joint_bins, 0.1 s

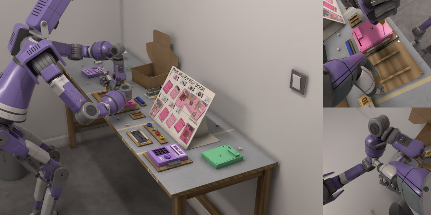R joints 58 32 -36 91 134 -80 2, 372 -24 161, -84 54 1, 54 84 9, 0, tips 66 95 80, 23 44 59, 6 42 51, -12 41 47. L joints 95 19 -63 81 63 -101 -32, 530 81 68, -5 57 -82, -8 82 57, 18, tips 15 -24 124, 15 -70 125, 7 -43 74, -10 -40 66. Torso joints 375. Base. Camera -324 -2287 1122, 40 81 -44, 90 -44 0

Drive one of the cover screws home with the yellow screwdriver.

127 128 128 128 128 130 129 0 128 128 128 128 128 128 128 128 128 128 128 128 128 128 128 128 128 128 128 48 128 128 128 128 128 128 128 128 128 128 128 128 128 128 128 128
